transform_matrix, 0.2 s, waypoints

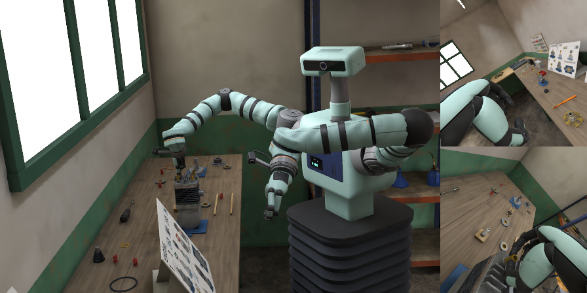R 386 -517 221, 0 0 -100, -58 -81 0, 0, tips 14 29 89, 18 47 91, 6 37 59. L 550 403 413, 41 11 -91, -44 -85 -30, 13, tips 14 -21 91, 14 -57 91, 6 -36 62. Base. Camera 1075 1280 886, -42 -86 -28, -89 45 -7
right matrix: 0.813 -0.583 0.000 0.386 -0.583 -0.813 0.000 -0.517 0.000 -0.001 -1.000 0.221; gripper: 0.000; thumb: 0.014 0.029 0.089; index: 0.018 0.047 0.091; middle: 0.006 0.037 0.059
left matrix: 0.803 -0.437 0.406 0.550 -0.517 -0.849 0.109 0.403 0.298 -0.297 -0.907 0.413; gripper: 0.013; thumb: 0.014 -0.021 0.091; index: 0.014 -0.057 0.091; middle: 0.006 -0.036 0.062
base: 0.000 0.000 0.000

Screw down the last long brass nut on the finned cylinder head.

right matrix: 0.452 -0.892 -0.001 0.387 -0.892 -0.452 0.000 -0.516 -0.001 0.000 -1.000 0.222; gripper: 0.001; thumb: 0.016 0.038 0.085; index: 0.018 0.037 0.086; middle: 0.006 0.037 0.056
left matrix: 0.803 -0.437 0.406 0.550 -0.517 -0.849 0.109 0.403 0.297 -0.297 -0.907 0.413; thumb: 0.014 -0.022 0.091; index: 0.014 -0.058 0.092
